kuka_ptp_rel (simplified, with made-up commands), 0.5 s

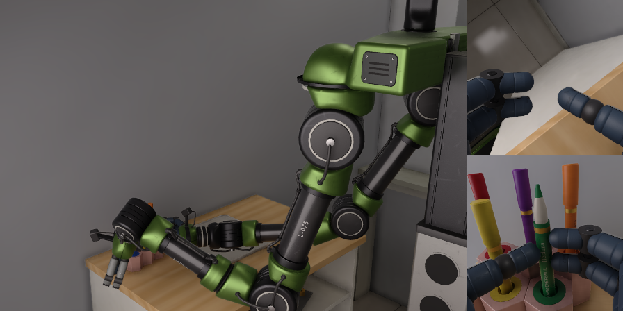R joints -31 21 60 109 -25 -21, 714 160 94, 97 25 0, 25 -97 0, 7, tips 0 -12 129, 12 12 130, -12 11 130. L joints 30 9 111 39 -87 109, 561 415 93, 32 17 -93, 70 -70 11, 19, tips 0 19 130, 12 -18 131, -12 -17 131. Torso joints 597. Base. Camera -430 1055 781, 64 -70 -31, -73 -68 1

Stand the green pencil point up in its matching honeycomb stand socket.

R: PTP_REL {A1 0.06, A2 0.62, A3 -2.82, A4 4.11, A5 -0.91, A6 -4.59}
R: GRIP(0.0)
L: GRIP(19.3)
